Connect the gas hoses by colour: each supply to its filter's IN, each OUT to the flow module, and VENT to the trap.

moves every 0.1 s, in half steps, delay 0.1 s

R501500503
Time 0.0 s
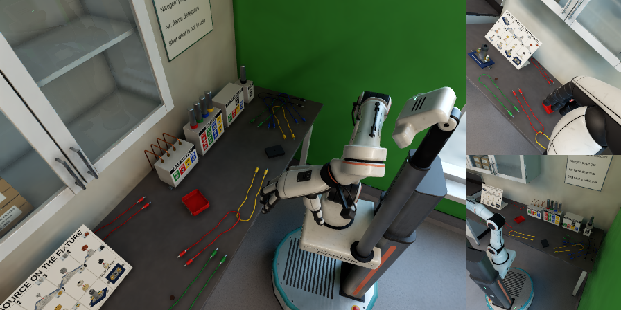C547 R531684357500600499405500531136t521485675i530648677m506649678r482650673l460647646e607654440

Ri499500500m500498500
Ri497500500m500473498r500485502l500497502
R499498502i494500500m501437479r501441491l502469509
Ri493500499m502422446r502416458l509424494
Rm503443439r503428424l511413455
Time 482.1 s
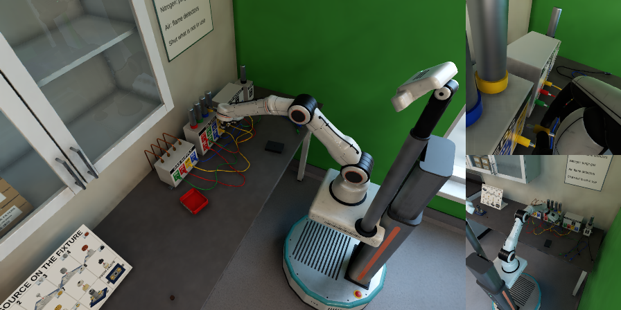C547 R467775566470594518551500586000t525552654i526579656m509565588r485562579l469560571e558681476

Rt502518491i503484492r500501497l500501498
R504500500t502516492i503486493m500499501r500501500l500500501
hold
Rm500499502r500500502l501499502
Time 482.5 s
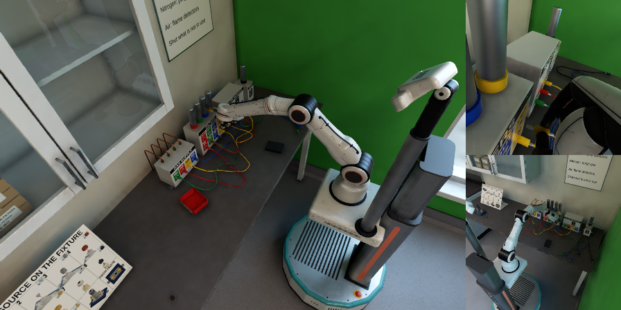C547 R467776566470594518550500586000t525552654i527580657m509565587r486562577l468561571e558681476

hold
hold
R502498501500502500500
R499496502500508500500
R495496502500512500500
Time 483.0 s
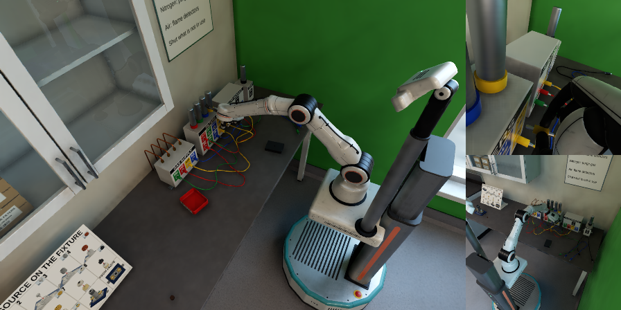C547 R467776566470594518551500586000t525552654i527580657m509564587r486562579l468560572e558681476

R494498503500510500500
R494498503t502519490i502482490m500500501r500499500
R494498503t503523487i503479487
R493498505t502521488i501480488r499500499
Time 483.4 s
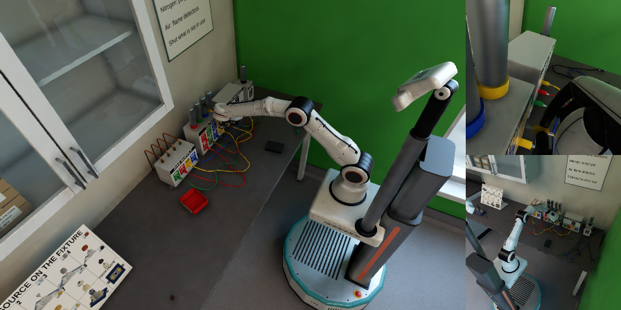C547 R466775567472594520557500582000t525552654i529580657m509564588r486562579l468560572e555685477

R493498505t503517491i498485492m500500499
R492498507t504518491i501484492
R489496507t505521489i502481489m500500501
R489496507t506524486i503478486m500500501r500500501
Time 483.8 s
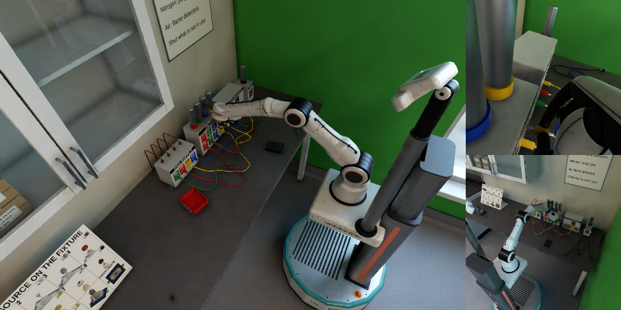C547 R464776568472594520557500582000t522552654i528579657m509564588r485561578l468560572e554687478

R492496507t507527484i504475484
R493496505t508530481i505472481
Rt509533479i507470478
hold
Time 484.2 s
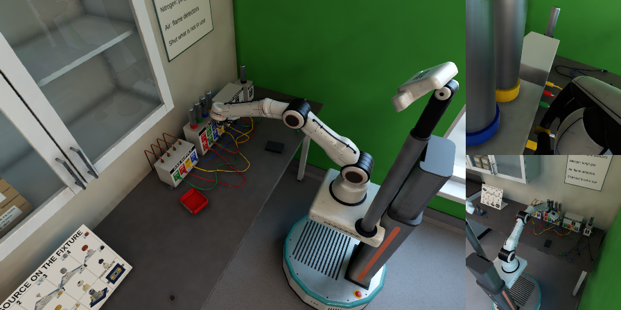C547 R462776568472594520556500583000t522552654i526579657m509564589r485561579l468560572e553689478

R498496503
hold
R500498504500496500500t505520490i504482490
R501502503500490500500t500502499i500498499
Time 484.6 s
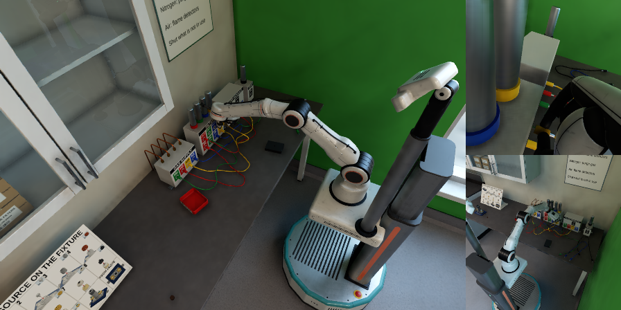C547 R462776568472594520556500583000t522552654i526579657m509564589r485561579l468560572e553689478

R503506502500488500500t500499500i500501500
Rt500498500i500501500
R506506497498498499500t500498500i500502500
R513506494t500498500i500502500
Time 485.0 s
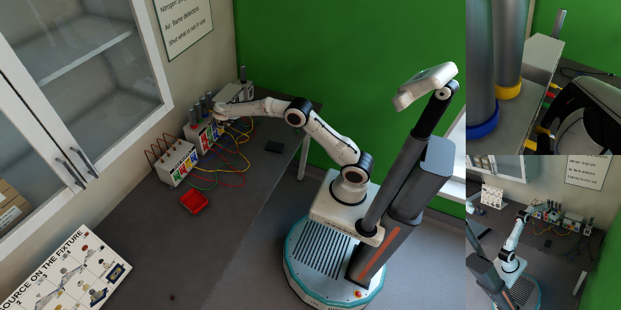C547 R462776569470594518551500586002t522550654i526581657m509564589r485561579l468560572e555686478

R522506490t501495500i499506500m500498505r500499502l500499502
R526504487t502495500i499506499m500499508r500497508l501497507
R520502489i499504500m500499508r500498506l501498505
R511500493t501500501i500501500m500500509r500498509l502498508
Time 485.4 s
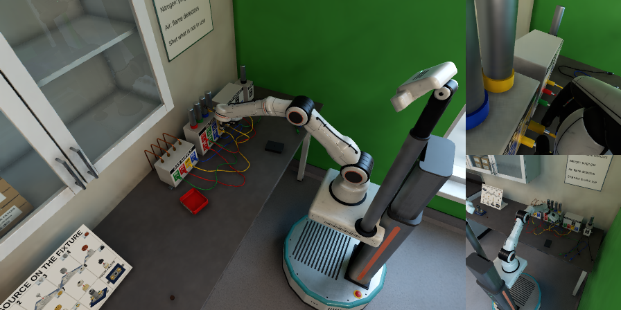C547 R466778566471594517551500586009t523545654i525587656m509563595r486559584l468557576e557683477

R504498498t500502500i500499500m500500504r500499507l501499506
Rm500500503r500499506
Rt500501500m500500503
Rt501504500i501495500m500499505r500499502l501500502
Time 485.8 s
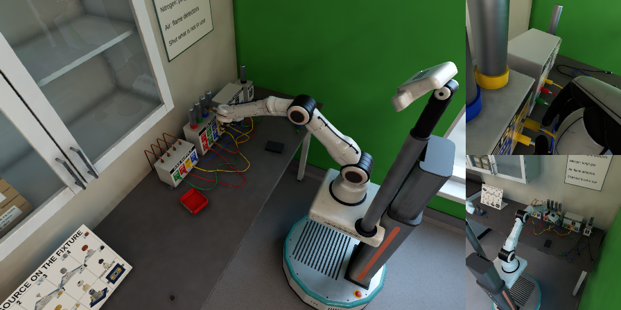C547 R467778566471594517551500586008t524546654i525588657m509563600r486558592l469556583e557682477

R502496501
R499494502t500504500i500495500
R494492503t500503500i500495500
R488492505i501495500
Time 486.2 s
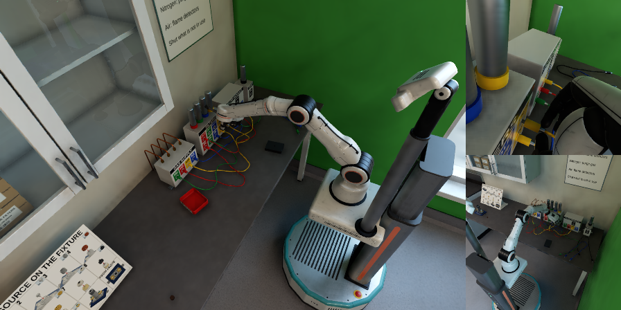C547 R466777566471594517551500586001t524550654i526583657m509561605r486557594l470556585e557683477

R485494505t500503500i501495500
R484496505t501503498i501495497r500500499
R482498504t504517491i503483489m500500497r500501497l500500497
R485498503t506529483i506472480m500500495r500500496l501500496
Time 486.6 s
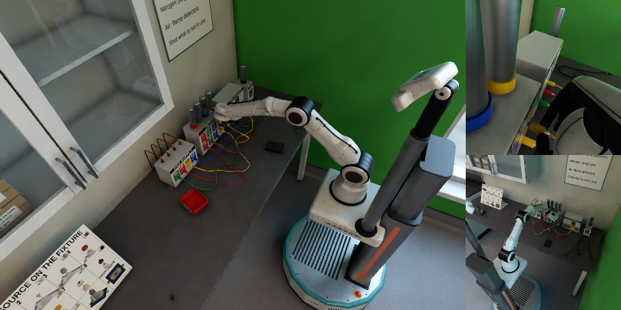C547 R463776567471594517551500586000t523550655i526581657m509562605r486557594l470556585e555686478

Rt506533480i507469477r500500496
R496496500i507468478m500500495r500500496l501501496
Rt505531483m500500496r500500496
Rt505530484i507467477m500500496r500501496l501501497
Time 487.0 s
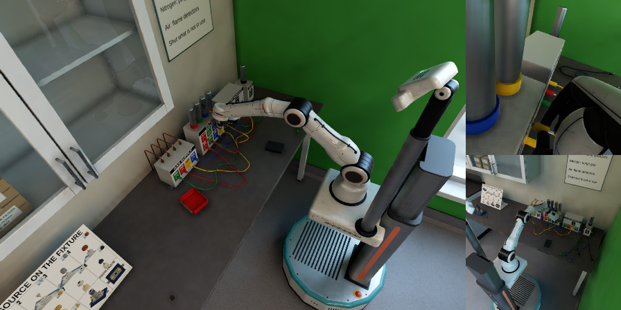C547 R462777568471594517551500586000t525553652i526581657m509562599r486557588l470556579e554687478

Rt505529485m500500496r500501496l500501497
Rt505528485i508466475m500500496r500501496l500501497
Rm500500496r500501496l500501497
R494496499m500501496r500501496l500501497
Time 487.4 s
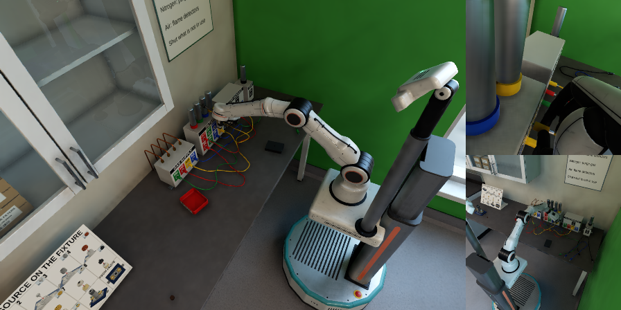C547 R462777568471594517551500586000t524554652i526582658m509562594r486558584l470558576e554687478

R491496500
R490494501m500502498r499502498l500501498
hold
R494494499
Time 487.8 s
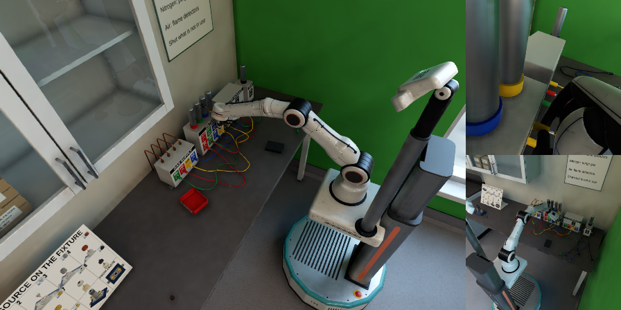C547 R461776568471594517551500586000t525554652i525582657m509563590r486559580l469559573e554688478

Ri508466474m500500499r500502499
hold
hold
hold
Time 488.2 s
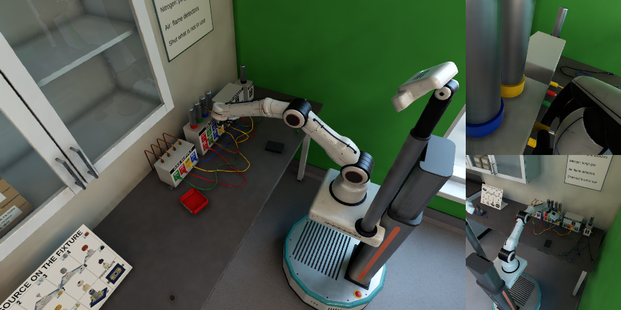C547 R461776568471594517552500586000t525554652i525582657m509564589r486561579l469559572e554688478

hold
Rt504527486
hold
hold
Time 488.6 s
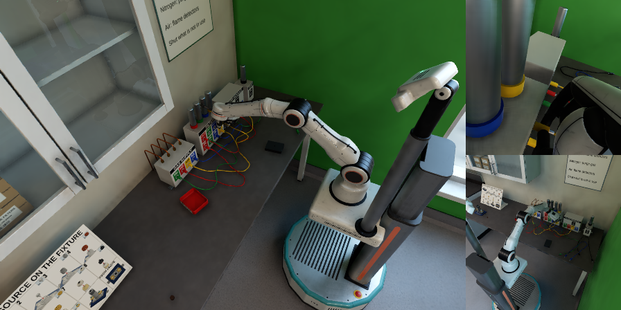C547 R461776568471594517551500586000t525554652i525582657m509564589r486561579l469559572e554688478

R517500491t502518492i505476485
R533502487t501504498i501493497
R532502488t499500499i500501500
R520496493t499500499i499502500
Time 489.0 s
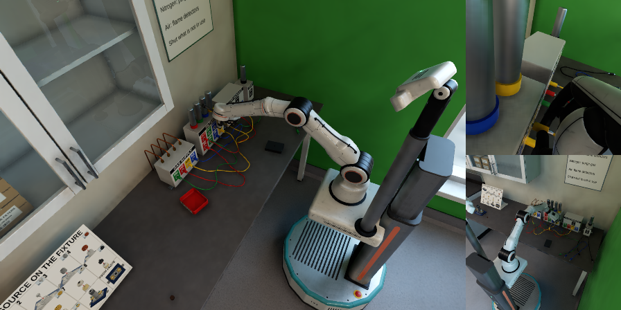C547 R463777567471594517551500586000t526553653i526581658m509564589r486561579l469559572e555685477

R509470496t500499499
R516448493t500498500i500501499
R545434482495490497500t500497500i500502499
R576442472490478494500
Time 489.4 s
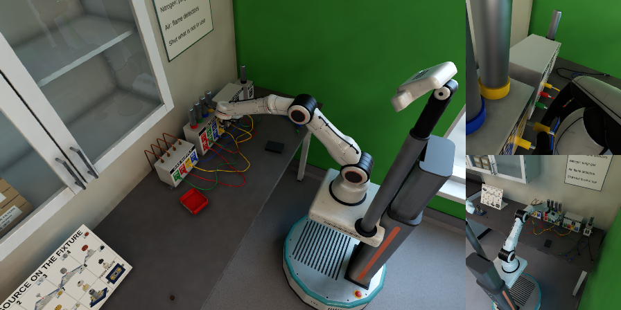C547 R467771566470594518551500586002t525551652i525584658m509564589r486561579l469559572e559680476

R597466475484464491500t500498501i500503500m500499506r500498505l501498504
R600498478479454488500t500499502m500499508l500498504
R597514484478448490500t500499502i500501499m500499508r500497510l500497508
R590514484481446494500t500499501m499500509r500499506l500499505
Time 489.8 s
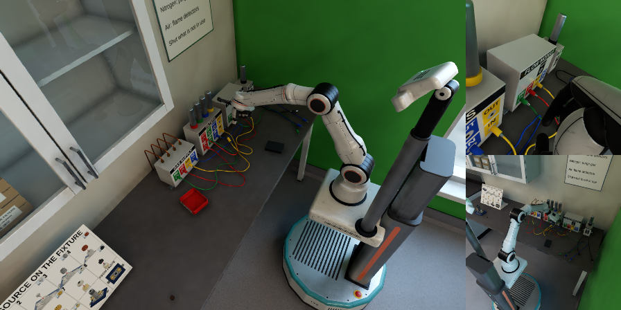C547 R485765560474597501528507596006t525548653i525587657m509563594r486559583l469558575e577665471

R578512484486452497500t500499501i500499499m499500508r500500505l501500505
R565510486487456499500m500498505r500500503l501500502
R558510487488458500500m500500503r500499504l501500502
R554508489492462502500m500500502r500500503l500500502
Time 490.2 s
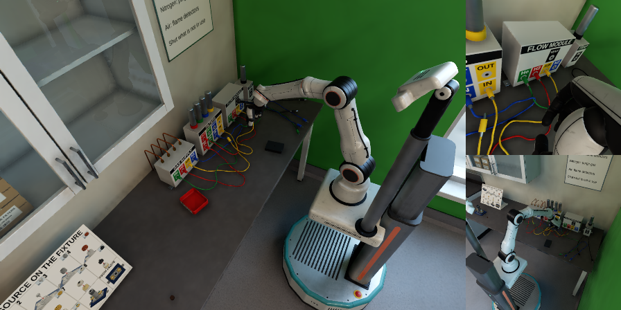C547 R503768555481596481491518598006t525547654i525588657m509562603r486558590l469557581e590658470

R552510490493464505500r500499502l500500502
R549510491494464506500
R546510492496464507500l501499501
R545508493496464507500l501499501
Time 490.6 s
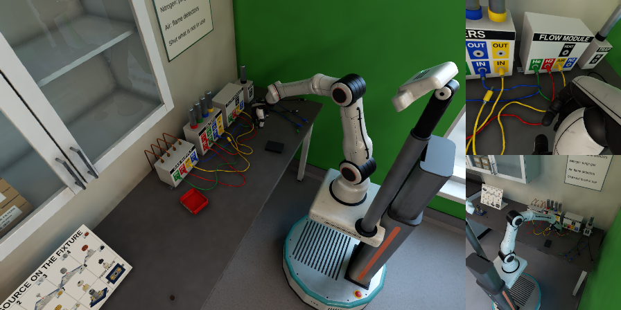C547 R514770553486595472463521590006t525547655i525587656m509561605r486557593l469556584e597657470

R545508493498464508500
R545510493499462511500
R549512495500460512500
R549512498503460511500
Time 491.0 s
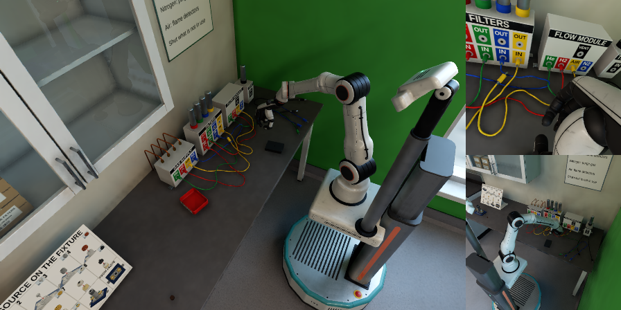C547 R524773551489594467438519576006t525547655i525587656m509561605r486557594l470555584e601656472

R555512501505458512500
R558518503508456514500
R562540505510456515500
R558562503510460515500
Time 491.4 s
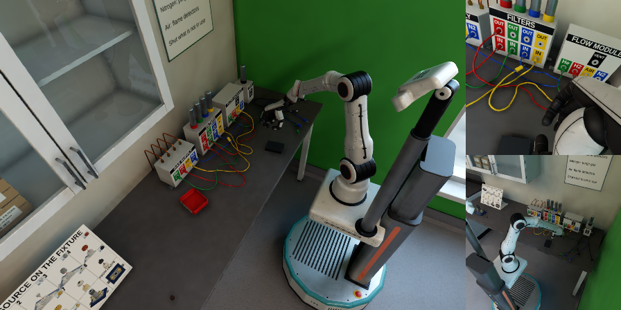C547 R537777552490595470414507550006t525547655i525587656m509561605r486557594l470555584e605659480

R538568501506474510500
R516558500502488504500
R504530498
R501508498
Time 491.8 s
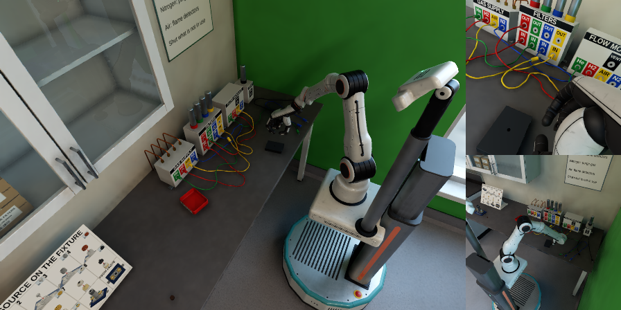C547 R544789553489595472406500535006t525547655i525587656m509561605r486557594l470555584e605663488

hold
hold
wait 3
R499498497
hold
